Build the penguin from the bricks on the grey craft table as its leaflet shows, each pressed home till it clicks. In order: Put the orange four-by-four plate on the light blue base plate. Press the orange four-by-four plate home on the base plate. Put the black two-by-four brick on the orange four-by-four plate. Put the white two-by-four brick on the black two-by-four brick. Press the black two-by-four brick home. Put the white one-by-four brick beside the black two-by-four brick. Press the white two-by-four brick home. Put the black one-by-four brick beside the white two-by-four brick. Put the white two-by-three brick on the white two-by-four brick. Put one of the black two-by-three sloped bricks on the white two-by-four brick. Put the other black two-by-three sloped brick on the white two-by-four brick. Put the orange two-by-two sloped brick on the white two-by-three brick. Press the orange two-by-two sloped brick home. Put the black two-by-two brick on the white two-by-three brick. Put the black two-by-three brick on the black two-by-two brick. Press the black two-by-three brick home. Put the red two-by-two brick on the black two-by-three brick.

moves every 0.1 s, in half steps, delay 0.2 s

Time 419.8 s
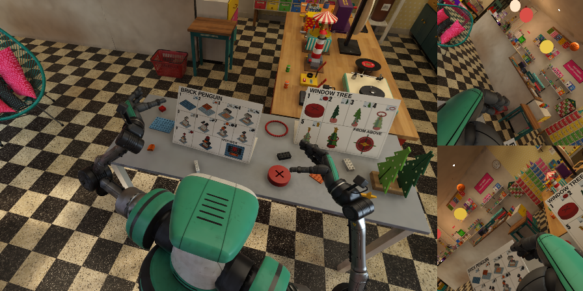C549 R565644373412510546545491589096t515488623i521606624m504606625r487607622l472604602e604712280 L439624424554504584584495446096t515512623i521394624m504394625r487393622l472396602e381687379

hold
R499492498 L498492496
R497476495502500499500e497474490 L497478495502500499500e500484500
R496458493e493452481 L496462493e498466496
R495444491e489436479 L495446491e496450493
R495442496e490434485 L496442493e496444493
R500446500500500500500e491438487 L500446500500500500500e495444491
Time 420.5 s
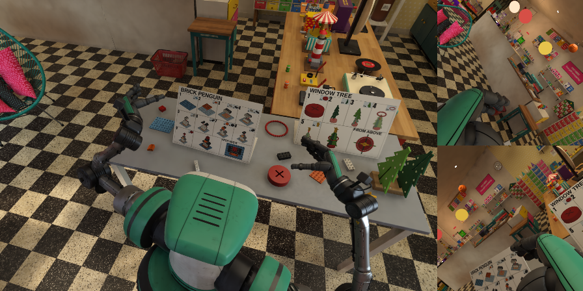C549 R565636372412510546545489589096t515488623i521606624m504606625r487607622l472604602e603704278 L438616423554503584584495446096t515512623i521394624m504394625r487393622l472396602e381680379

R501454502e489444488 L504454503e494450489
R504460503e489448488 L504460503e495454491
R501458502e489448488 L501458502e495456491
R501462502e489450488 L501460502e495458491
R502464504e489452488 L504462503e496458493
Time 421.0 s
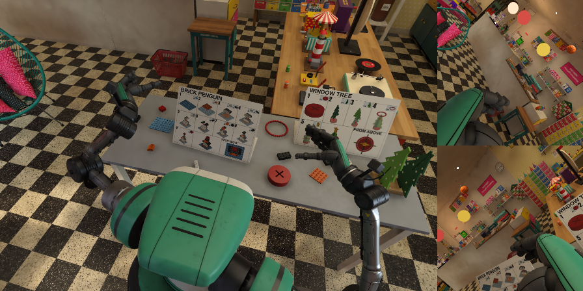C549 R565623372412510546545489589096t515488623i521606624m504606625r487607622l472604602e600689275 L438604423554503584584495447096t515512623i521394624m504394625r487393622l472396602e379666377

R503474505498500501500e488456486 L505470504498502501500e500466496
R505488504e491470487 L505486506e505484502
R504498503 L505498504498500501500e505498506
hold
hold
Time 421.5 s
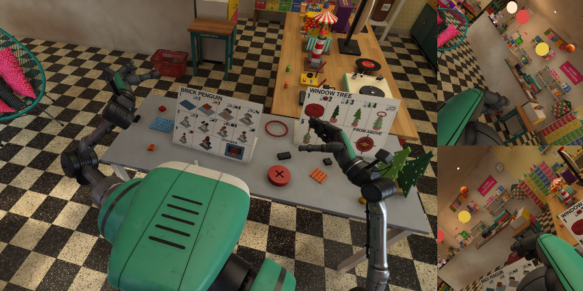C549 R565618373412510546545490589096t515488623i521606624m504606625r487607622l472604602e597680272 L439598424554504584584495446096t515512623i521394624m504394625r487393622l472396602e380660377

hold
hold
Lm500501500
Li498500500m500515500r500508501l500501501
Li496500500m500547485r500538496l502520507
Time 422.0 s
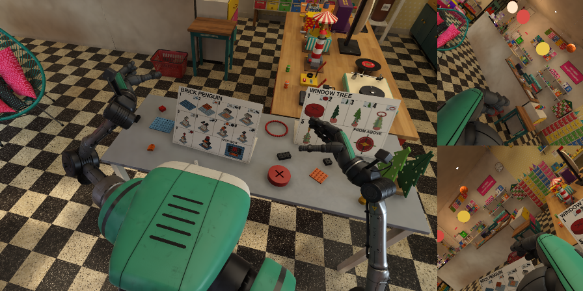C549 R565618373412510546545490589096t515488623i521606624m504606625r487607622l472604602e598680272 L439598424554504584584495446096t515512623i521394624m504394625r487393622l472396602e380660377

Li495500500m501555465r502563471l505552498
Lm502540454r502553451l507562471
Li498500500m502517465r502525452l505540452
Lr501504474l502513464
Ll500500483
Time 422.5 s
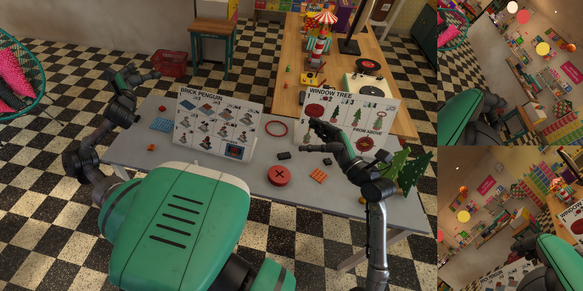C549 R565618373412510546545490589096t515488623i521606624m504606625r487607622l472604602e598680272 L439598424554504584584495446072t515512623i516396624m506455580r489460576l479462577e380660377

Lr500500498l500499496
L504506503498504501500t500495501i500505501r500500498l500499497
L515520508496508502500t500489501i500511501
L529540516496514505500t500492501i500508501
L541556522492520506500t500494500i500506500
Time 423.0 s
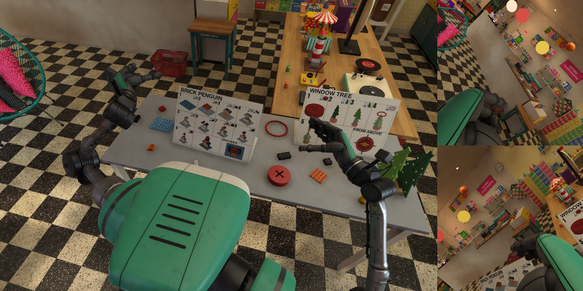C549 R565618373412510546545490589096t515488623i521606624m504606625r487607622l472604602e598680272 L441601425557506582582495443059t515504624i515403625m506457575r490460566l478461560e380661377

L548568527490526507500t500497501i500504501
L554576530489528510500t500489501i500513501m500500498r500500498l501500498
L559578530490528512500t500497500i500503500m500500499r500499500l501500500e512562489
L560580529490530512500t500491500i500508500m500500498r500500499l501500499e511550483
L561578527490530512500t500503499i500494499m500500501r500500501l500500501
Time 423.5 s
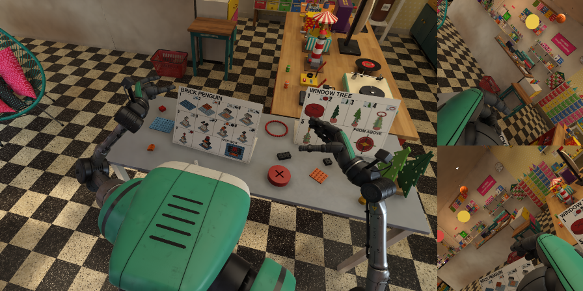C549 R565618373412510546545490589096t515488623i521606624m504606625r487607622l472604602e598680272 L454618431572517568569496428045t515495625i516414626m506457573r490460565l479461559e384677377

L564578523490530512500
L570576518491530514500
L574574513493530513500
L576570508494530514500
L580568501494530514500e494480505
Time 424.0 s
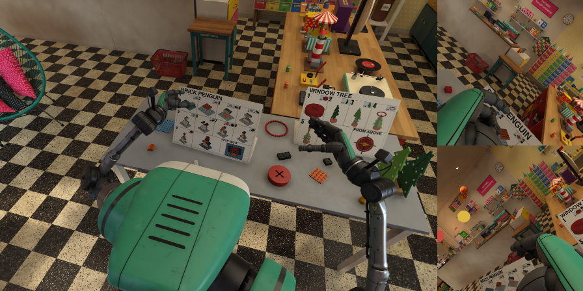C549 R565618373412510546545490589096t515488623i521606624m504606625r487607622l472604602e597680272 L472639436584530544548496412051t515498624i515408625m506457574r490460566l479461560e386685374

L583564495494530514500e491464514
L587560489497530515500e496452522
R500500500 L587556481497530515500
L588552479497530515500
L587550477498528514500
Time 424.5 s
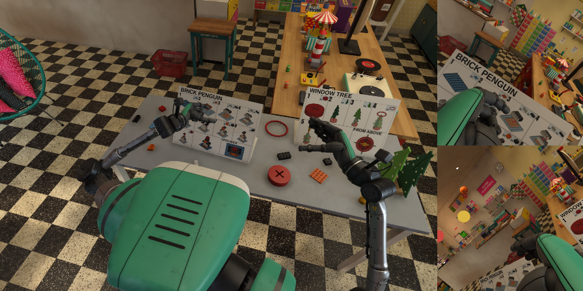C549 R565618373412510546545490589096t515488623i521606624m504606625r487607622l472604602e597680272 L494657433588543519523497403051t515498624i515408625m506457574r490460566l479461560e385676378

L589550476499530516500
L591550475501530515500
L593548474501530515500
L592548472501530515500
L592550472504530516500
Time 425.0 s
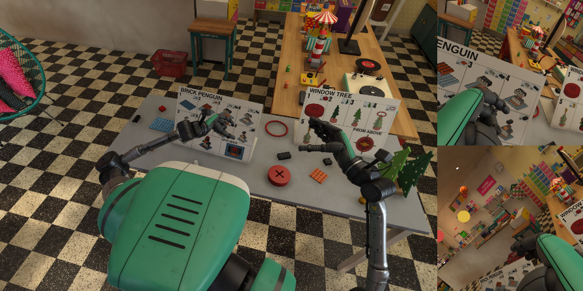C549 R565618374412510546545490589096t515488623i521606624m504606625r487607622l472604602e597680272 L517671426583555496497498400051t515498624i515408625m506457574r490460566l479461560e402683388

L591550475504528516500
L591550475506528515500
L590550473506528515500
L592550472506530515500
L593550474506530512500
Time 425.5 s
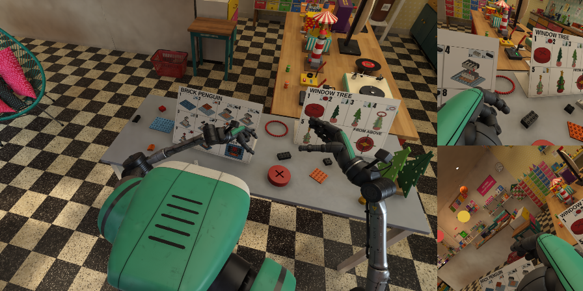C549 R565618373412510546545490589096t515488623i521606624m504606625r487607622l472604602e597680272 L541685418571567477471498404051t515498624i515408625m506457574r490460566l479461560e423690393

L593550474508528511500
L590550473509528513500
L590550473509528513500e584488501
L593552474511528512500
L593550474511528512500
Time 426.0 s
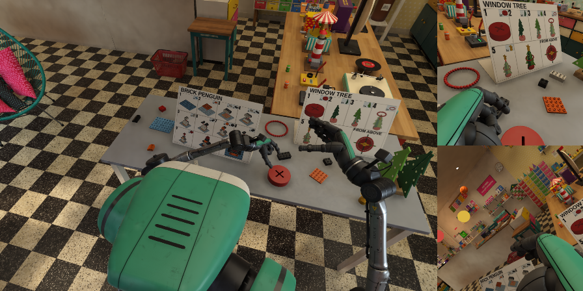C549 R565618373412510546545490589096t515488623i521606624m504606625r487607622l472604602e597680272 L564699411554576464446499416051t515498624i515408625m506457574r490460566l479461560e445690394

L586548475510526511500
L577542478512524510500
L562534481510518506500
L545524488507514505500
L526516493
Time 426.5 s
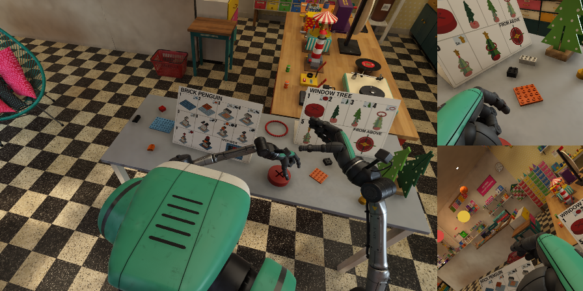C549 R566618373412510546545490589096t515488623i521606624m504606625r487607622l472604602e597680272 L585711404538584460428500431051t515498624i515408625m506457574r490460566l479461560e467686389

L511504499503502501500
hold
hold
hold
hold
L500500500
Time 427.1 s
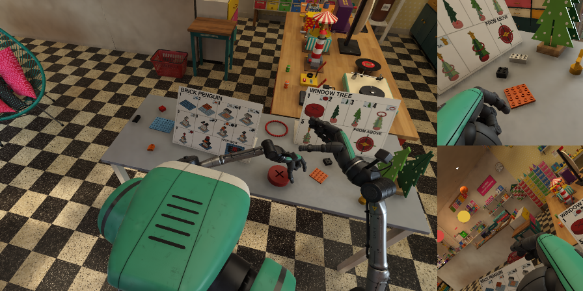C549 R565618373412510546545490589096t515488623i521606624m504606625r487607622l472604602e597680272 L589713403536585461426500433051t515498624i515408625m506457574r490460566l479461560e471685387

B504497501
B512492502
B521486503
R510506506498500501500 B527482504
R509504504 B531479504
B532479504
B530480505
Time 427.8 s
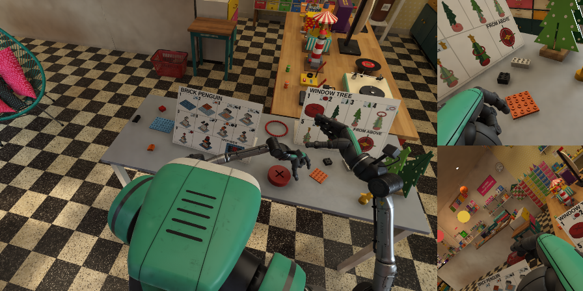C549 R577618380411510545544491589096t515488623i521606624m504606625r487607622l472604602e610680278 L600714410536585461426500432051t515498624i515408625m506457574r490460566l479461560e482685392

B525483504
B519487503
B511493501
hold
hold
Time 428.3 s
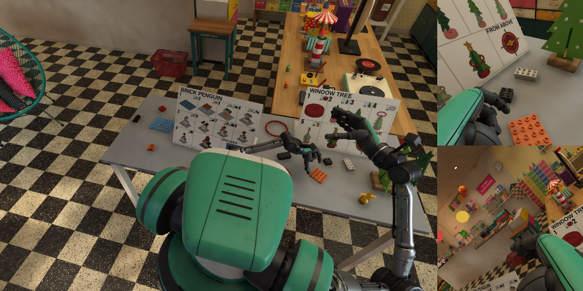C549 R589618386411510544543491590096t515488623i521606624m504606625r487607622l472604602e623679285 L611714417536585461427500431051t515498624i515408625m506457574r490460566l479461560e494685398

hold
hold
hold
hold
hold
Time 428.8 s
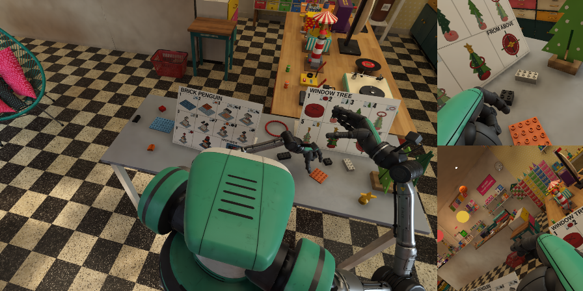C549 R588618386411510544543491590096t515488623i521606624m504606625r487607622l472604602e623679285 L611713416536585462427500431051t515498624i515408625m506457574r490460566l479461560e494685398

hold
L512514496t500498500i500502500
L523530492
L529542487500498500500
L528542485501498502500
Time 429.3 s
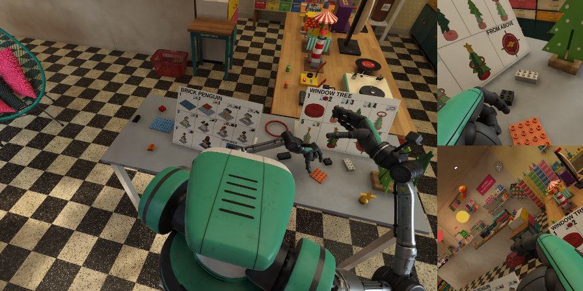C549 R588618386411510544543491590096t515488623i521606624m504606625r487607622l472604602e623679285 L612715416536585461427500431050t515497624i515409625m506457574r490460566l479461560e496685396

L521536484
L514526488
L505520493
L501514497
L500508500
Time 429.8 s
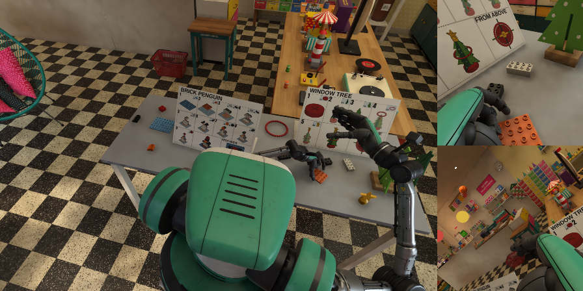C549 R588618386411510544543491590096t515488623i521606624m504606625r487607622l472604602e623679285 L618725413536585462428500431048t515496624i516410625m506457574r490460566l479461560e501687392

Lt498500500
L500504500
Lt498499500
Lt498498499i499503496
L501506497t499495493i500505493
L501508497i500505492
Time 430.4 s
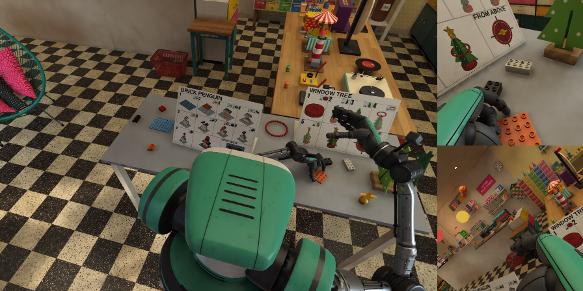C549 R588618386411510544543491590096t515488623i521606624m504606625r487607622l472604602e623679285 L618726413536585462428499431048t516497624i515411624m506457574r490460566l479461560e501687392

L503508496t499495493i500504492
L503506496t499494492i500504493
L503506496t500489497i501509499m500500499r500500499l500500499
L501504497t500489498i501509500m500500497r500500497l501500497
Lt500495501i500503502
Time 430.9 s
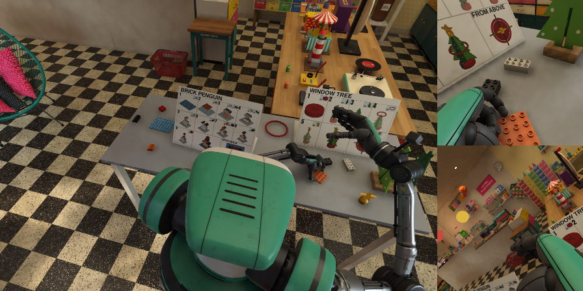C549 R588618386411510544543491590096t515488623i521606624m504606625r487607622l472604602e623679285 L619727412536585462428500431035t516488613i516419613m506457574r490460566l478461559e502687391

Lt499495498i500505498m500500497r500500497l501500497
Lt499495498i500506498m500500497r500499498l500499498
Lt500494498i501507498m500500497r500499498
Lt500493498r500499498l502502500
Lt500493499
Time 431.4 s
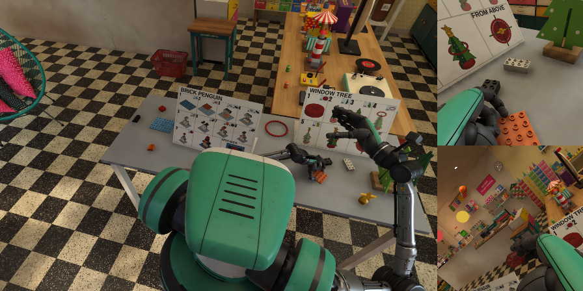C549 R588618386411510544543491590096t515488623i521606624m504606625r487607622l472604602e623679285 L619727412536585462428500431035t516488613i516419613m506457568r490459561l480462556e501687391

Lm500500499
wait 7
L499482498
L497456499500498500500
L491426500500494500500
L480412501500492500500e479478529
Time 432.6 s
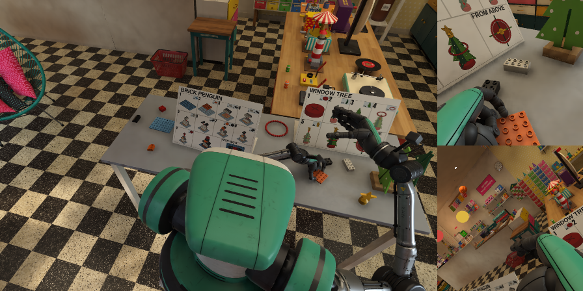C549 R588618386411510544543491590096t515488623i521606624m504606625r487607622l472604602e623679285 L619723412537585462428500430035t516488613i516419613m506457568r490459560l480463556e501687392

L465404502500488500500e467478535
L449404506500486500500
L434410507500484500500
L421420508498482501500
L412430508498482501500
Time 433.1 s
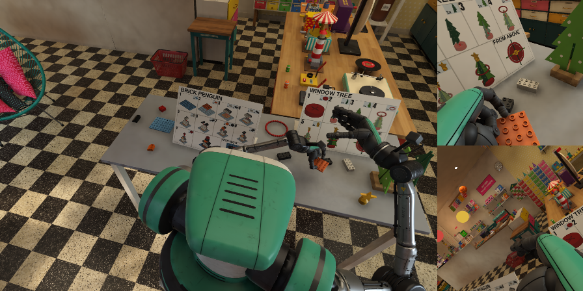C549 R588618386411510544543491590096t515488623i521606624m504606625r487607622l472604602e623679285 L608700413541585468437501422035t516488613i516419613m506457568r490459560l480463556e491683400

L405438509498480501500
L402444511498480501500e430490525
L402446511498478501500e429486524
L401446509499478503500
L399448510499478503500
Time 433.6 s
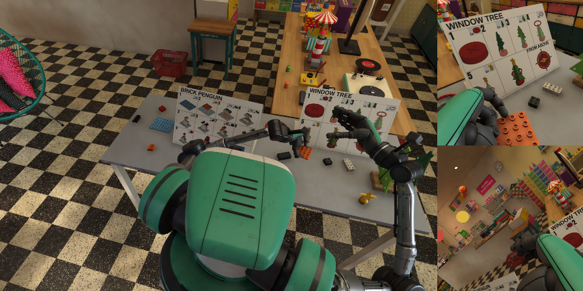C549 R588618386411510544543491590096t515488623i521606624m504606625r487607622l472604602e623680285 L584684416547585476453501412035t516488613i516419613m506457568r490459560l480463556e473681407

L399448510498476501500
L399448510498474501500
L398448508498474501500
L399448510499474503500
L401448509499474503500e443470503
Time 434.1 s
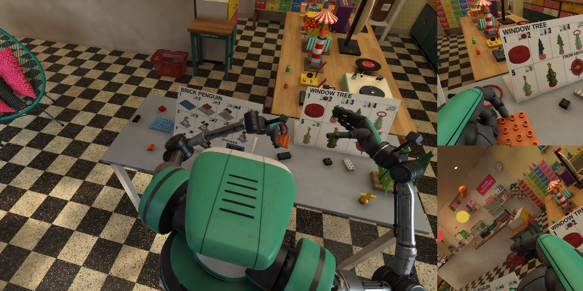C549 R588618386411510544543491590096t515488623i521606624m504606625r487607622l472604602e623680285 L558670418552585487474501403035t516488613i516419613m506457568r490459560l480463556e457678410

L401446509499474503500e445466502
L400446507498472501500e443464498
L401450509498472501500e432448495
L400452512499472503500e412428487
L397456515499470503500e404426476
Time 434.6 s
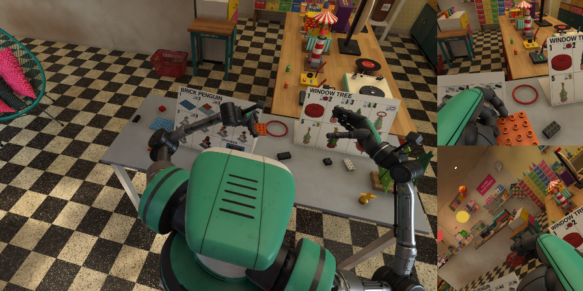C549 R588618386411510544543491590096t515488623i521606624m504606625r487607622l472604602e623679285 L533656421554584500499500400035t516488613i516419613m506457568r490459560l480463556e441669409

L395462519498470501500e409446464
L393472524498470501500e413466455
L394486531500472500500
L398498538500470500500
L401510543498470501500
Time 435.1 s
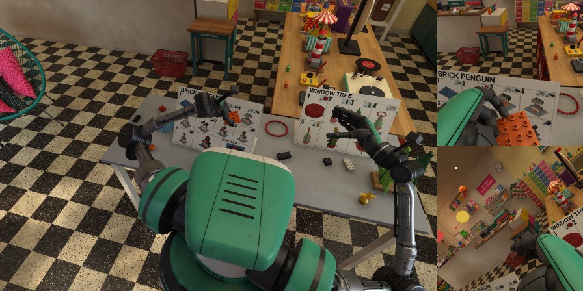C549 R588618386411510544543491590096t515488623i521606624m504606625r487607622l472604602e623679285 L505648427552584514526500403035t516488613i516419613m506457568r490459560l480463556e416656399

L404520546499470503500
L409532550501472502500
L412540553500472500500
L415544553500472500500
L418546554500472500500
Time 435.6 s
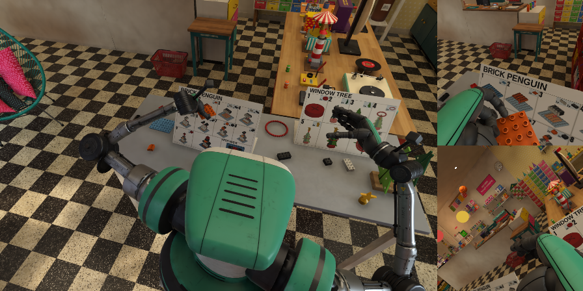C549 R588618386411510544543491590096t515488623i521606624m504606625r487607622l472604602e623679285 L481655440546585526550500413035t516488613i516419613m506457568r490459560l480463556e397644376

L418548554500472500500
L418548554501472502500
L419548556501472502500
L419548556500472500500e499498494
L419548556500474500500e500502500
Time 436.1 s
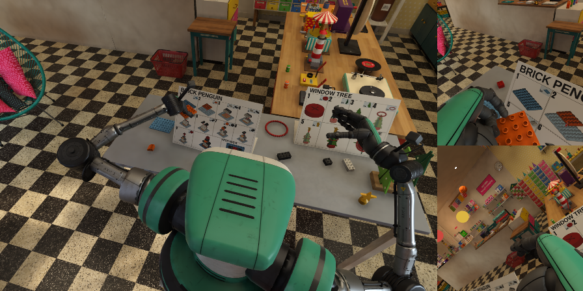C549 R588618386411510544543491590096t515488623i521606624m504606625r487607622l472604602e623679285 L459667455538585537570500428035t516488613i516419613m506457568r490459560l480463556e393637365

L419548556501476502500e500504504
L419548556501476502500
L420550555500476500500
L422554554500478500500
L424558553501478502500
